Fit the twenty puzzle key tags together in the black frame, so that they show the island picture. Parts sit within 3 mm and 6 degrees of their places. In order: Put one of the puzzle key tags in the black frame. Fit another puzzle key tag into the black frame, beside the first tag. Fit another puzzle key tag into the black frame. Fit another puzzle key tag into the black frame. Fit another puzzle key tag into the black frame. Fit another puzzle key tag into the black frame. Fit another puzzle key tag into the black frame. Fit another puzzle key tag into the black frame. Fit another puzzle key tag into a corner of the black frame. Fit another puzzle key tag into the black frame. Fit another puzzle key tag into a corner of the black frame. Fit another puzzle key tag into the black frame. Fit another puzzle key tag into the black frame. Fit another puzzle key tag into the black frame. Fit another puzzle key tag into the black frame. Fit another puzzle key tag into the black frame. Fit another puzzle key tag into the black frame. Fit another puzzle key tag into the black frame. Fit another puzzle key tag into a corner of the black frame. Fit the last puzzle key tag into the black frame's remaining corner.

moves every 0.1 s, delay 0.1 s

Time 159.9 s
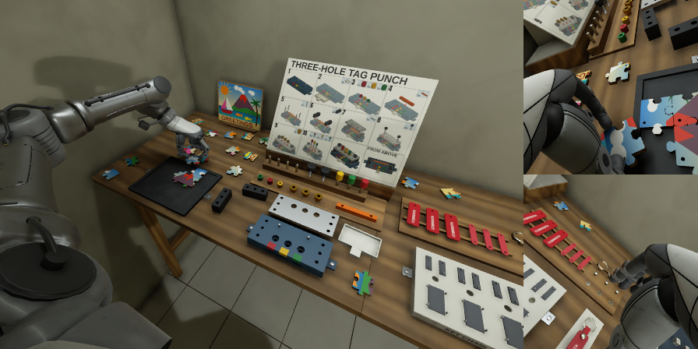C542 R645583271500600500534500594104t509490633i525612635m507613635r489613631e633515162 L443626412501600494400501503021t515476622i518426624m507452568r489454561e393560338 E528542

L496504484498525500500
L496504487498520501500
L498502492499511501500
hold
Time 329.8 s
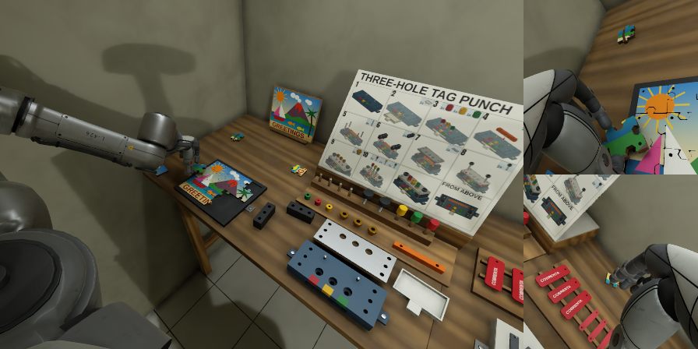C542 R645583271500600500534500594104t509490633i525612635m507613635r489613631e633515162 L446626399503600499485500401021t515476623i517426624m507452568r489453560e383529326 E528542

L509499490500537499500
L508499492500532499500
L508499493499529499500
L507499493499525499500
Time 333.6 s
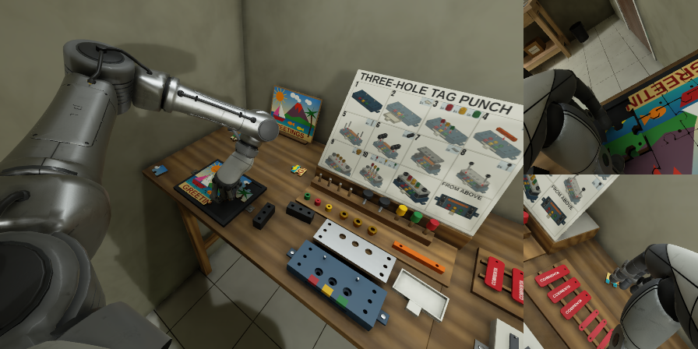C542 R645583271500600500534500594104t509490633i525612635m507613635r489613631e633515162 L475628369492600505559500581021t515476623i517426624m507452568r489453560e428537356 E528542

L500501499
L499502499
hold
L499502499
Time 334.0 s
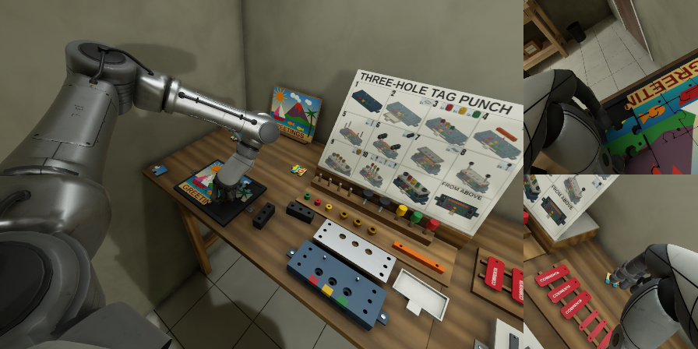C542 R645583271500600500534500594104t509490633i525612635m507613635r489613631e633515162 L475629369491599507560500580021t515476623i517426624m507452568r489453560e429538356 E528542

R499499499
L499501500
hold
hold
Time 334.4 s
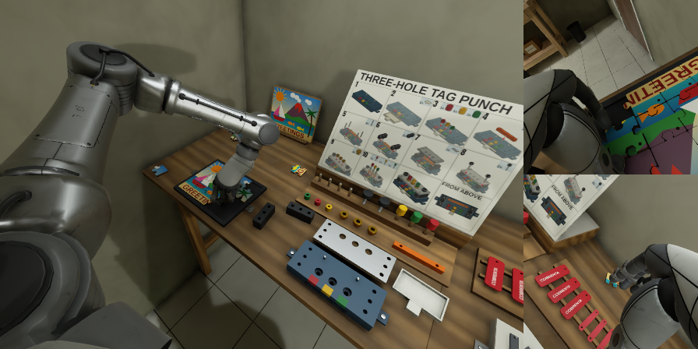C542 R645583271500600500534500594104t509490633i525612635m507613635r489613631e633515162 L475630369491599507560500580021t515476623i517426624m507452568r489453560e429538356 E528542

hold
L499500499
L499501499t501492498i501508497
Lt500497499i500503499
Lt500501500i500499500
hold
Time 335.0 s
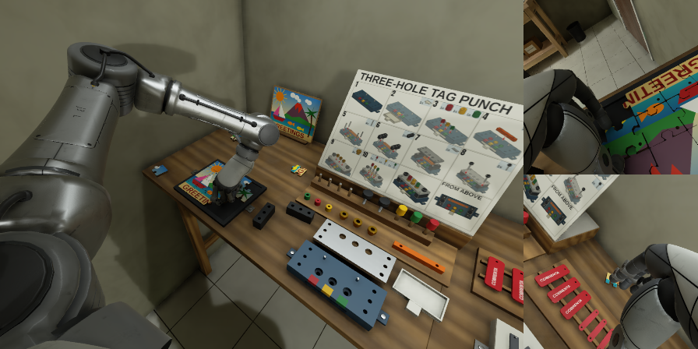C542 R645583271500600500534500594104t509490633i525612635m507613635r489613631e633515162 L475630369491599507560500580021t515476623i517426624m507452568r489453560e429538356 E528542

Lt500501500i500498500
Lt499503500i499495500m500501504r500501503
Lt500502500m500501507r500501506
Lt500501500m500502508r500501506
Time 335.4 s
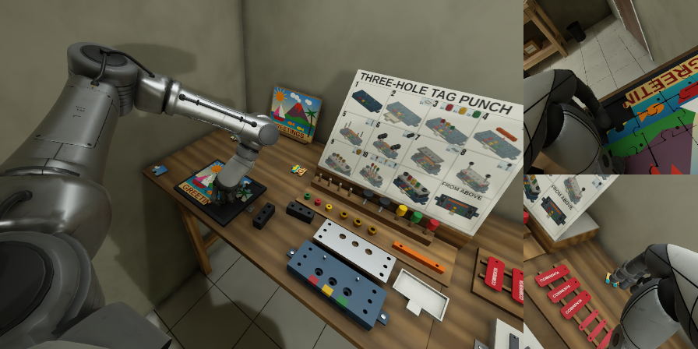C542 R645583271500600500534500594104t509490633i525612635m507613635r489613631e633515162 L475630369491599507560500580024t515478623i517422624m507453570r489454562e429538356 E528542

Lt500499500m500500507r500501506
L499496499m500500505r500502505
L499492499t500501500i500499500m500499503
L499486500t499504500i499496500r500501502
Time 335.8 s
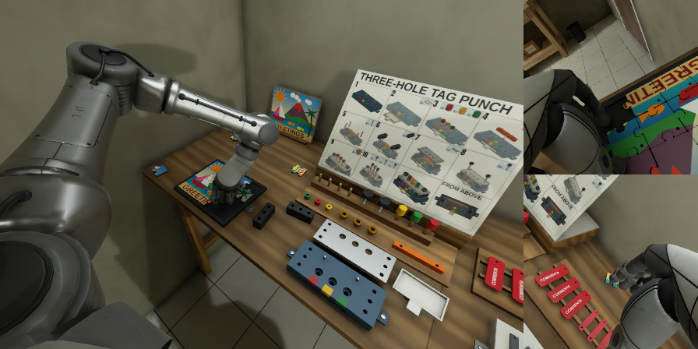C542 R645583271500600500534500594104t509490633i525612635m507613635r489613631e633515162 L475630369491599507560500580025t515478623i517421624m507453579r489456570e429538356 E528542

L499483500i500497500m500500501
L499483499i500498500e499489498
L499487499
L499492500
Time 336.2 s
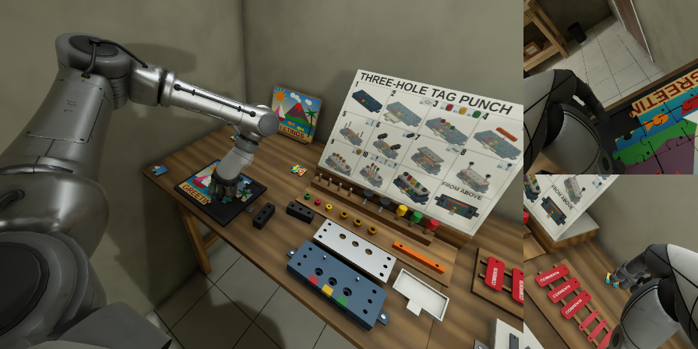C542 R645583271500600500534500594104t509490633i525612635m507613635r489613631e633515162 L475623369491599507560500580030t514482623i516417624m507453580r489457571e428535355 E528542

hold
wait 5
L499500499
hold
hold
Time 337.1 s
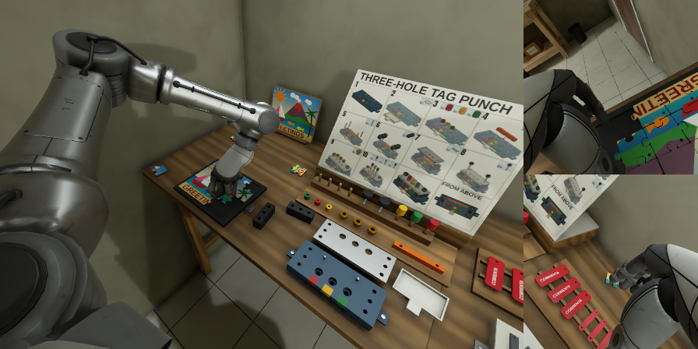C542 R645583271500600500534500594104t509490633i525612635m507613635r489613631e633515162 L475622369491599507560500580030t514482623i516417624m507453580r489457571e428533355 E528542

hold
L498499509500490499500
L497500521500478499500
L496501530499470499500
L496501533499466499500e503507501
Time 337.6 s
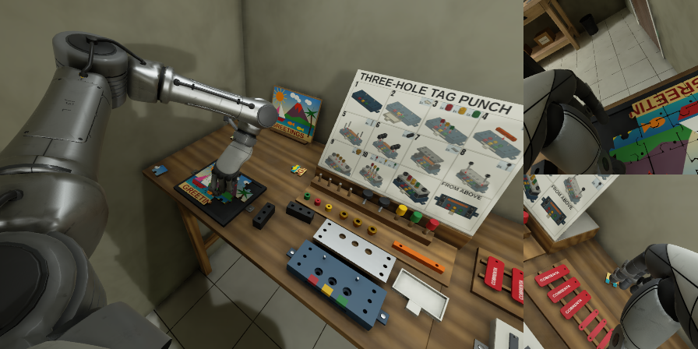C542 R645583271500600500534500594104t509490633i525612635m507613635r489613631e633515162 L475622373491599505547500588030t514482623i516417624m507453580r489457571e427535355 E528542

L496500534500463498500e505507503
L496499534501463498500
L496500534501464499500
L496500534501464499500
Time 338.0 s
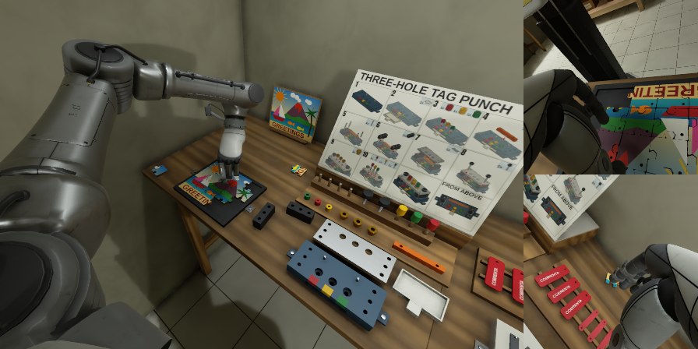C542 R645583271500600500534500594104t509490633i525612635m507613635r489613631e633515162 L474623387491600499497501600030t514482623i516417624m507453580r489457571e428538355 E528542

L496501534501463498500e504511503
L496500534502463498500e503507502
L496500534502463499500
L496500534502464499500
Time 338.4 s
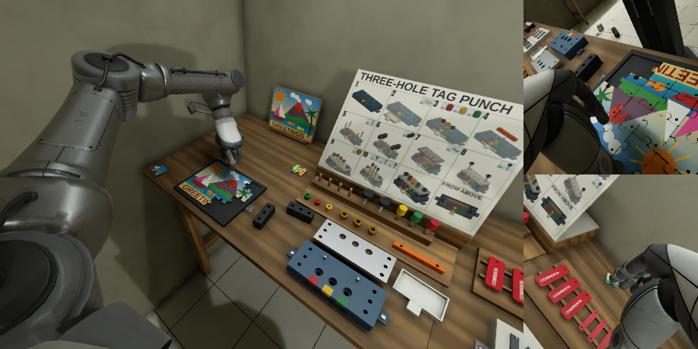C542 R645583271500600500534500594104t509490633i525612635m507613635r489613631e633515162 L473623402494600496447501585030t514482623i516417624m507453580r489457571e429542356 E528542

L496500534502464499500
L496500533502463499500e493510499
L496500533502463500500e489512497
L496501533503463500500e488508497
